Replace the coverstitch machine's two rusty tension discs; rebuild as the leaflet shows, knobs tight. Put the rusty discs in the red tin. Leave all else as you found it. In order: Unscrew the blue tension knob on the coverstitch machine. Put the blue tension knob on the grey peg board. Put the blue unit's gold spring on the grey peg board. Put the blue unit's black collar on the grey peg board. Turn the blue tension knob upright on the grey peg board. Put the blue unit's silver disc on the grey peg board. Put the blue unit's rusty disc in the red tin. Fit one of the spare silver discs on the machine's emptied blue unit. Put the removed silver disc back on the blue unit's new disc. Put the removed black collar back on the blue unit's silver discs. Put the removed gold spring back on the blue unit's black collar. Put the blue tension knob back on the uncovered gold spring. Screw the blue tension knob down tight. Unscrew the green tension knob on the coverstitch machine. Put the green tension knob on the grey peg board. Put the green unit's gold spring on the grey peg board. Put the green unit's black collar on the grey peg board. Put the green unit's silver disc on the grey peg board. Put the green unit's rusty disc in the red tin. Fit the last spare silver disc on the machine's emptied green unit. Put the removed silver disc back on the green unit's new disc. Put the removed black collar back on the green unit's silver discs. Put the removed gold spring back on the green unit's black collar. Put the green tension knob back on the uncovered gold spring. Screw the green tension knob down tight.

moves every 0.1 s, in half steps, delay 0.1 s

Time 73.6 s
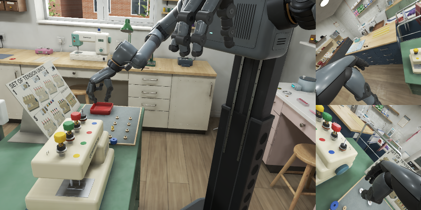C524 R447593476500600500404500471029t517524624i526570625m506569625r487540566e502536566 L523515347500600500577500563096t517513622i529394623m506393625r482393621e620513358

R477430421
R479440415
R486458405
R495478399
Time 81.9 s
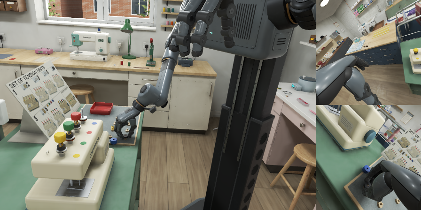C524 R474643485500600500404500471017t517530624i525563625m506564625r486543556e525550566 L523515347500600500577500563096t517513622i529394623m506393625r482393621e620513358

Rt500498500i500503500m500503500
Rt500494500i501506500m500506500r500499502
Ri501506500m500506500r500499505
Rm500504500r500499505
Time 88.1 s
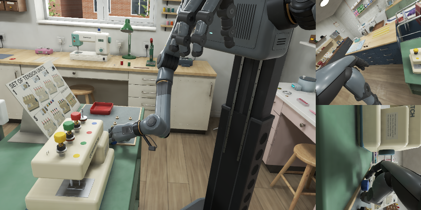C524 R462643475456565562412484455024t517518624i526574625m506544575r487540567e516565530 L523515347500600500577500563096t517513622i529394623m506393625r482393621e620513358

hold
Rt500506500i499495500
hold
Ri499495500
R500500500t500505500i499495500
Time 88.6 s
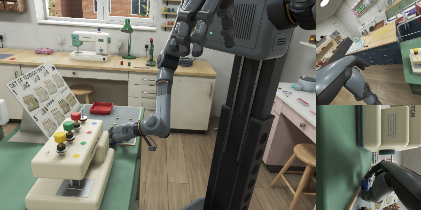C524 R462643475456565562412484455016t517523624i526569625m506544575r487540567e516565530 L523515347500600500577500563096t517513622i529394623m506393625r482393621e620513358

Rt500505500i499495500
Rt500505500i499495500
Rt501503499i500497499m500500499
Rt501506498i499493498m500500497r500500498
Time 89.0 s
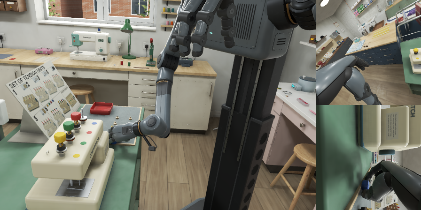C524 R462643475456565562412484455013t516526624i525567626m506544575r487540567e516565530 L523515347500600500577500563096t517513622i529394623m506393625r482393621e620513358

Rt501510497i499489496r500500497
Ri499490497m500500497
Rt502511498i499489497m500500497r500500497
Rm500500497r500500497
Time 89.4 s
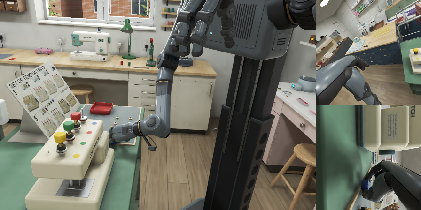C524 R462643475456565562412484455012t515526623i525565625m506544571r487540563e516565530 L523515347500600500577500563096t517513622i529394623m506393625r482393621e620513358

Rm500500497
Rm500500497r500500497
hold
R500492500i499490497m500500497r500501497
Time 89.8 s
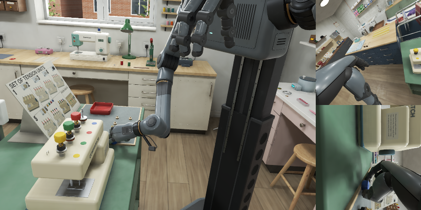C524 R462643475456565562412484455012t516526624i525565625m506544568r487540560e516565530 L523515347500600500577500563096t517513622i529394623m506393625r482393621e620513358

R500480500
R499468502m500500497r500501498e489492516
R499458502
R495458507497504498500
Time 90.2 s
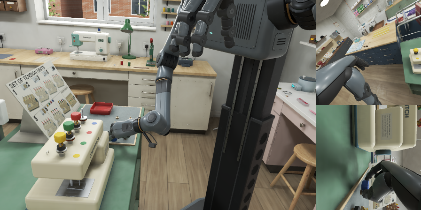C524 R462637475456565562412484455012t516526624i525565625m506544565r487541557e515564533 L523515347500600500577500563096t517513622i529394623m506393625r482393621e620513358

R491466516490510493500m500501499r500501499
R488476524482514490500
R485486529478518487500
R480494535476520486500
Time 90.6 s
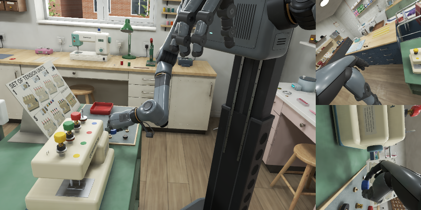C524 R460632479467575558407486466012t516526624i525565625m506545564r486542557e515562541 L523515347500600500577500563096t517513622i529394623m506393625r482393621e620513358

R480496535475520487500
R482496536474520489500
R482496536472522491500
R482496536472522491500
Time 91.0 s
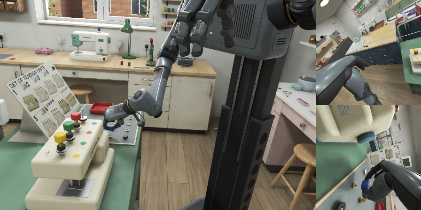C524 R457632487483587545402489483012t516526624i525565625m506545564r486542556e517559548 L523515347500600500577500563096t517513622i529394623m506393625r482393621e620513358

R482496536472520491500e508482537
R484496537471520492500e510480538
R485496536470520494500
R485498536470520494500
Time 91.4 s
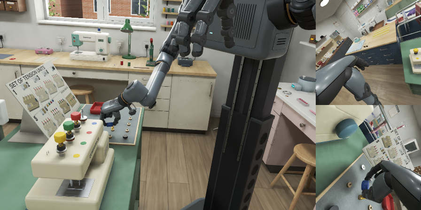C524 R453631494495597525400495502012t516526624i525565625m506545564r486542556e520555556 L523515347500600500577500563096t517513622i529394623m506393625r482393621e620513358

R484498537472520495500
R485498536471522497500
R486498537470522498500
R485498539471520499500
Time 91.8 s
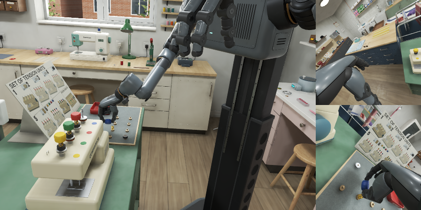C524 R451631500500600506401499517012t516526624i525565625m506545564r486542556e525552563 L523515347500600500577500563096t517513622i529394623m506393625r482393621e620513358

R485500539470520501500
R486500537470520501500t503511497e526486523
R489502536472520502500e527488521
R489500536472520505500e531492515
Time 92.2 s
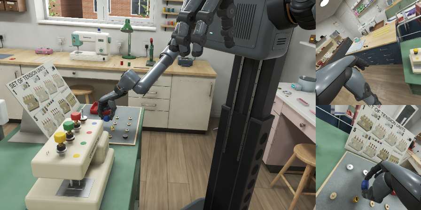C524 R448631507499599484405504531012t516526623i525565625m506545564r486542556e531550568 L523515347500600500577500563096t517513622i529394623m506393625r482393621e620513358

R489502536471522504500
R488500535471522507500
R489502536470520508500
R490504535472520509500
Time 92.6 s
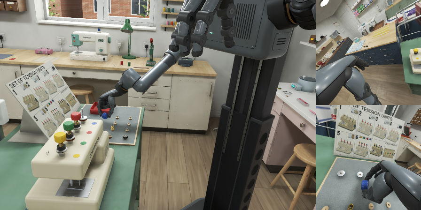C524 R445631514490593463411508544012t516526623i525565625m506545564r486542556e539549569 L523515347500600500577500563096t517513622i529394623m506393625r482393621e620513358

R493510531474518509500
R493522527475514507500
R495536521477510508500
R496542512480508508500
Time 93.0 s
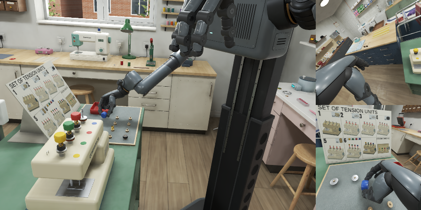C524 R443635520480583448415512552012t516526623i525565625m506545564r486542556e546553565 L523515347500600500577500563096t517513622i529394623m506393625r482393621e620513358

R500542503485504507500
R503530500492500504500
hold
hold
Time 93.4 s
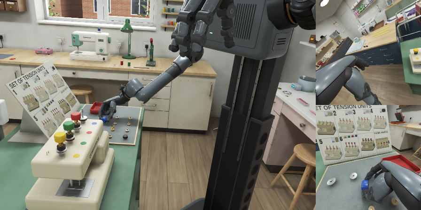C524 R443641520477579443416513552012t516526623i525565625m506545564r486542556e549558558 L523515347500600500577500563096t517513622i529394623m506393625r482393621e620513358

hold
hold
R500500500
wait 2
R500504500
R500508500497500500500
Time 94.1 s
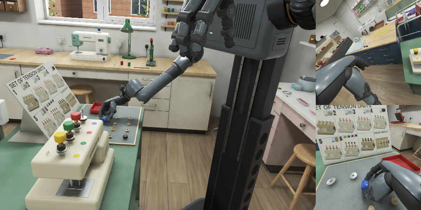C524 R443641520477579443416513552012t516526623i525565625m506545564r486542556e549558558 L523515347500600500577500563096t517513622i529394623m506393625r482393621e620513358

R500510500
R502510501497502500500
R500506500
R500504500500500500500t502508498i499492498
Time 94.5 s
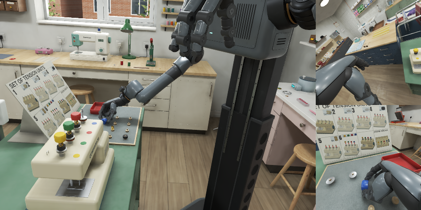C524 R443643520476578441416514553012t517526623i525565625m506545564r486542556e549559556 L523515347500600500577500563096t517513622i529394623m506393625r482393621e620513358

Rt501503500i500497500
Rt500499500i500501500
Ri500501500
Rt499498500i500502500
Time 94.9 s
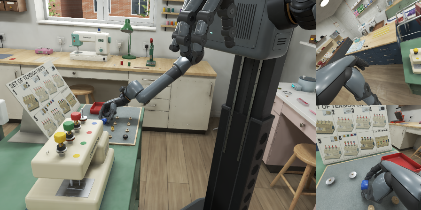C524 R443643520476578442416514552014t517525624i525567625m506545564r486542556e549559556 L523515347500600500577500563096t517513622i529394623m506393625r482393621e620513358

Ri500502500
Rt500494500i501506500m500500502r500499502
Rt500495500m500499505r500499505
Rm500498507r500499505
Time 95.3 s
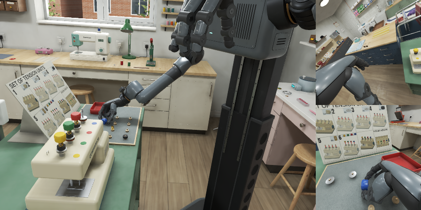C524 R443643520477578442416514552020t516521624i526571625m506545565r487542557e549559556 L523515347500600500577500563096t517513622i529394623m506393625r482393621e620513358

Rm500499507r500499506
Rm500500506r500499505
Rr500499504
hold
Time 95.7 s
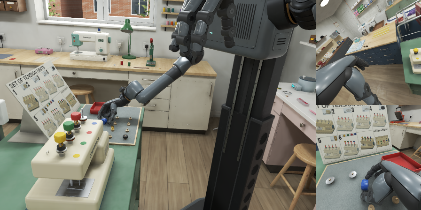C524 R443643520477578442416514552023t516519624i526573625m506544573r487540565e549559556 L523515347500600500577500563096t517513622i529394623m506393625r482393621e620513358

Rm500500501r500500501
Rr500500501
Rt500499500i500502500
R498498499508500496500
R498496496517500493500t501499500
R496494495526500491500e473488521
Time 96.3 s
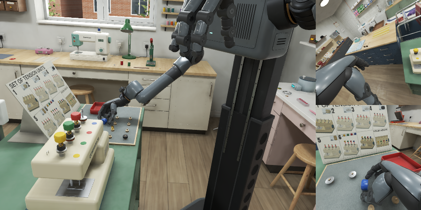C524 R443643520479582446416513553025t516518624i526575625m506544575r487540567e547558558 L523515347500600500577500563096t517513622i529394623m506393625r482393621e620513358

R496494492531500487500
R496494492535500485500
R497496493535500485500
R497498493535500485500
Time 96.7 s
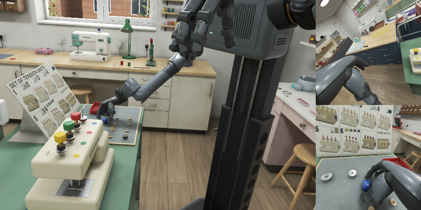C524 R442643519487594468417508556025t517518624i526575625m506544575r487540567e540557560 L523515347500600500577500563096t517513622i529394623m506393625r482393621e620513358

R497498493535498485500
R497498493535498485500
R497496493535500485500
R497498493535500485500
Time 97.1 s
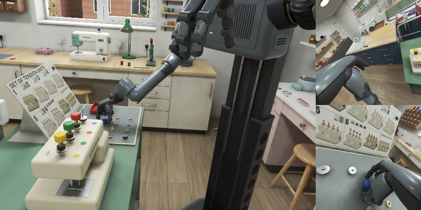C524 R442642519498600493418502557025t517518624i526575625m506544575r487540567e532559556 L523515347500600500577500563096t517513622i529394623m506393625r482393621e620513358

R496500492536500486500
R496500492536500486500
R497498491535500485500
R499500492535500485500
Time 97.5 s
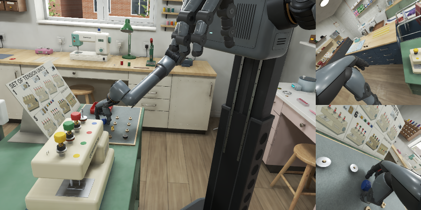C524 R442642519506599516417496556025t517518624i526575625m506544575r487540567e524561548 L523515347500600500577500563096t517513622i529394623m506393625r482393621e620513358

R499502492535500485500
R497502493535500485500e457506453
R496500492535500485500
R497502493534500487500
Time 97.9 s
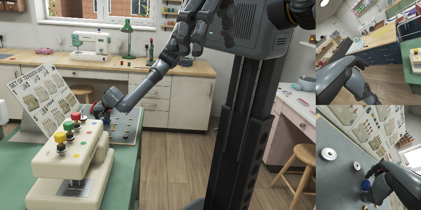C524 R442642518517590541417491555025t517518624i526575625m506544575r487540567e515563538 L523515347500600500577500563096t517513622i529394623m506393625r482393621e620513358

R499504492534500487500
R497504493535500485500
R497502493534500487500
R499502494528500488500
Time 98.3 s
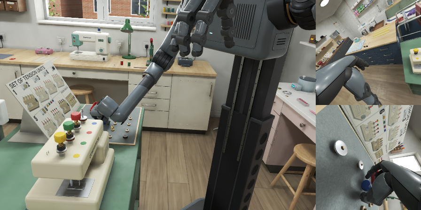C524 R441642517525574562416486552025t517518624i526575625m506544575r487540567e508563524 L523515347500600500577500563096t517513622i529394623m506393625r482393621e620513358

R499502494521500490500
R500500497511500495500
hold
hold
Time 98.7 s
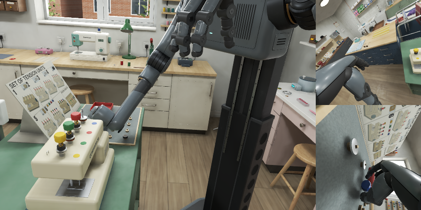C524 R441642517529564571415484550025t517518624i526575625m506544575r487540567e506563517 L523515347500600500577500563096t517513622i529394623m506393625r482393621e620513358

hold
hold
hold
hold
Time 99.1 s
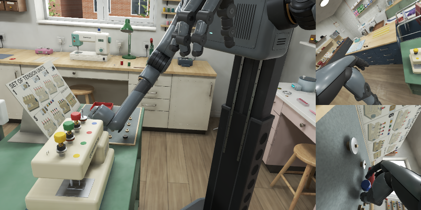C524 R441642517529565571415484550025t517518624i526575625m506544575r487540567e506563517 L523515347500600500577500563096t517513622i529394623m506393625r482393621e620513358

R499500502
R499500504t500503500i500497500
Rt500505500i500495500
Ri500495500
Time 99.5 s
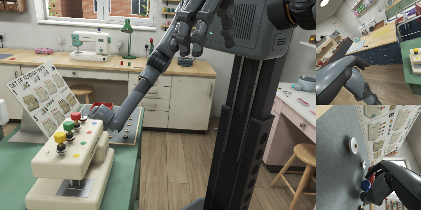C524 R441642517529565571415484550022t517520624i526573625m506544575r487540567e506563517 L523515347500600500577500563096t517513622i529394623m506393625r482393621e620513358

Rt500504500i500494500
Rt500504500i500494500
Ri500494500
Rt500504500i500494500
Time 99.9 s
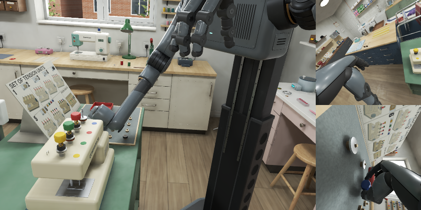C524 R441642517529565571415484550015t517524624i525567625m506544575r487540567e506563517 L523515347500600500577500563096t517513622i529394623m506393625r482393621e620513358

Rt500503499i500496499
Rt500507498i499493497m500500498r500501498
Rt501511497i499490496m500500497r500500497
hold
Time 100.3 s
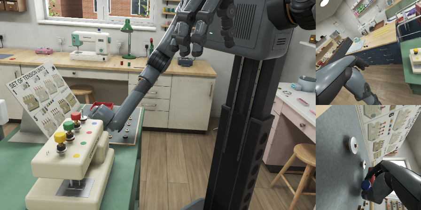C524 R441642517529565571415484550013t516525623i525565624m506544573r487541565e506563517 L523515347500600500577500563096t517513622i529394623m506393625r482393621e620513358

Rm500500497r500500497
Rm500500497r500500497
Rm500500497r500500497
hold
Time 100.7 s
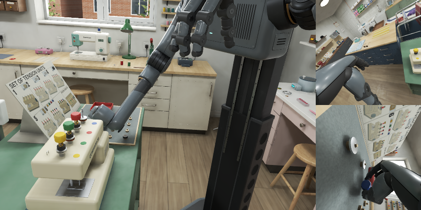C524 R441642517529565571415484550013t516525623i525565624m506544569r487540561e506563517 L523515347500600500577500563096t517513622i529394623m506393625r482393621e620513358

Rm500500497r500500497
R500488503491500503500
R500478503482500509500
R501478508475500512500t503510498m500500497r500501498
R501486508473500511500
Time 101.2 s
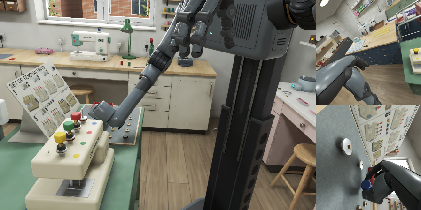C524 R441640517526572564415485551013t516525623i525565624m506544566r487540558e509563527 L523515347500600500577500563096t517513622i529394623m506393625r482393621e620513358

R501494508470500511500
R500496507469500513500m500501499r500501499
R499498509468500514500
R499498509466500513500
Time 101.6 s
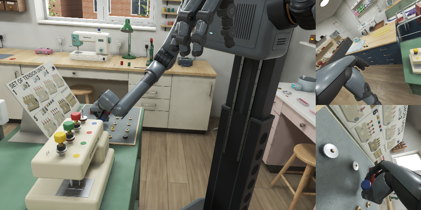C524 R441639518519586546416489554013t517525623i525565624m506544564r487542557e516563539 L523515347500600500577500563096t517513622i529394623m506393625r482393621e620513358

R501498508466500513500e529488552
R500498510468500514500
R501500508468500514500
R501500508466500513500
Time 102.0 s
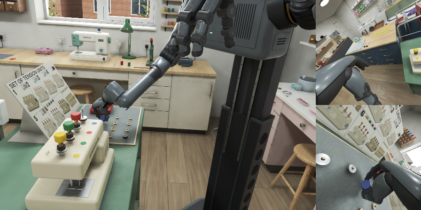C524 R441639519510597524417494556013t517525623i525565624m506545564r487542556e523560549 L523515347500600500578500563096t517513622i529394623m506393625r482393621e620513358

R501500508466500513500
R500500510468500514500
R500500510469500513500
R501500508468500512500
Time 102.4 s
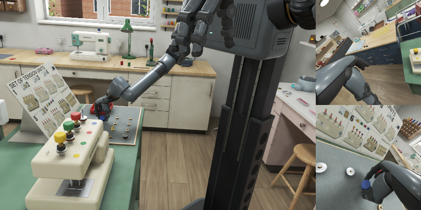C524 R440639520499600497418501557013t517525623i525565624m506545564r487542556e530558557 L523515347500600500577500563096t517513622i529394623m506393625r482393621e620513358

R501502508466500513500
R501504508466500513500
R501502508468500514500e532490520
R501502508468500514500
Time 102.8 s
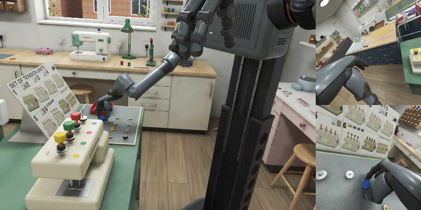C524 R440639521491597475417506556013t517525623i525565624m506545564r487542556e538556561 L523515347500600500577500563096t517513622i529394623m506393625r482393621e620513358

R501506508469500513500
R503508507469500513500
R501514506472500512500
R502520504476500510500
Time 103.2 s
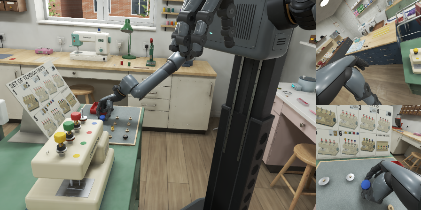C524 R440640521482587454416511554013t517525623i525565624m506545564r487542556e544556561 L523515347500600500577500563096t517513622i529394623m506393625r482393621e620513358

R502514501485500507500
R502506501
hold
hold
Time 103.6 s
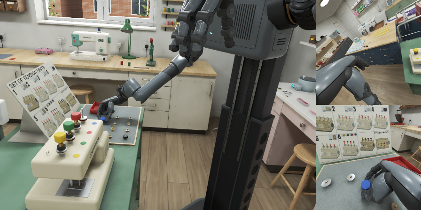C524 R440642522479582447416512553013t517525623i525565624m506545564r487542556e546558559 L523515347500600500577500563096t517513622i529394623m506393625r482393621e620513358

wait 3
R500504500498500499500
R500508500497500500500
R500508500
R500508500497500500500
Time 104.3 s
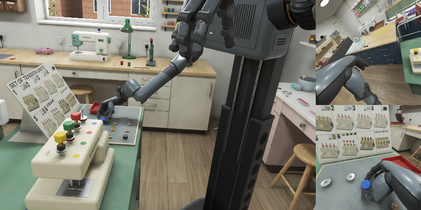C524 R440644522478581446416513553013t517525623i525565624m506545564r487542556e546559558 L523515347500600500577500563096t517513622i529394623m506393625r482393621e620513358

hold
Rt501508499i499493499r500501500
Rt501503500i500498500r500501500
Rt500499500i500501500r500499500
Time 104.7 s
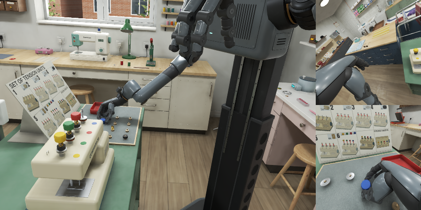C524 R440644522478581445416513553014t517525623i525566625m506545564r486543556e545559557 L523515347500600500577500563096t517513622i529394623m506393625r482393621e620513358

Rt500498500r500499500
Rt500498500i500501500
Rt500498500i500502500
Rt500494500i500507500m500500502r500500502
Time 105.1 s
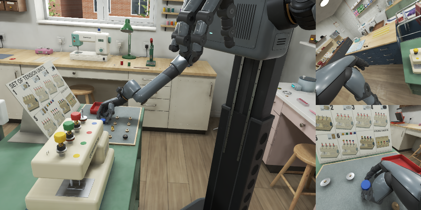C524 R440644522478581445416513553017t517523623i525567625m506545564r487542556e545559557 L523515347500600500577500563096t517513622i529394623m506393625r482393621e620513358

Rm500499506r500499505
Rt500496500i500505500m500500506r500499505
Ri500503500m500500506r500499506
Rm500500506r500499505
